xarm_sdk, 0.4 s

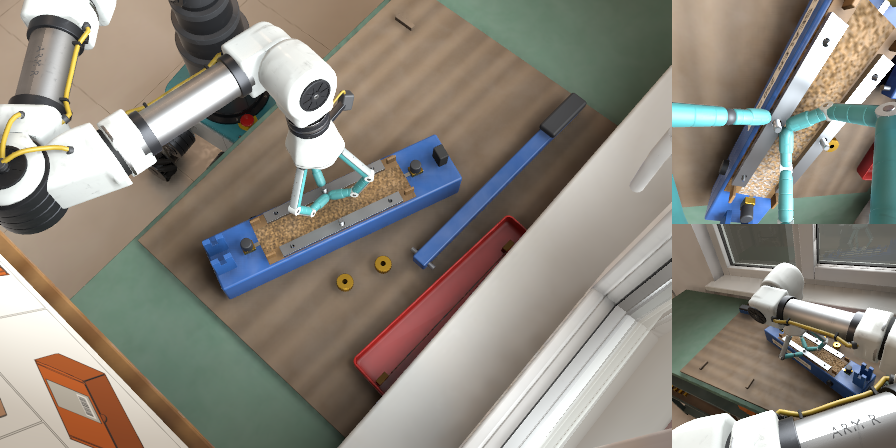R 508 -258 56, 16 -10 -98, 85 -49 19, 13, tips 0 -22 167, 6 6 168, -6 6 168. Base. Camera 818 -594 1136, -24 27 -93, 82 57 -5
arm.set_servo_cartesian([507.8, -257.6, 55.7, 168.9, 0.2, 60.2])
arm.set_gripper_position(61)
arm.move_thumb(0.0, -21.7, 166.6)
arm.move_index(5.9, 5.8, 167.7)
arm.move_middle(-5.5, 5.9, 167.7)
base.move(0.0, 0.0, 0.0)

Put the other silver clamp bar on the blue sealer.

arm.set_servo_cartesian([507.9, -257.5, 55.4, 169.0, 0.2, 60.2])
arm.set_gripper_position(134)
arm.move_thumb(0.0, -29.7, 170.1)
arm.move_index(17.1, 11.5, 167.7)
arm.move_middle(-16.7, 11.6, 167.7)
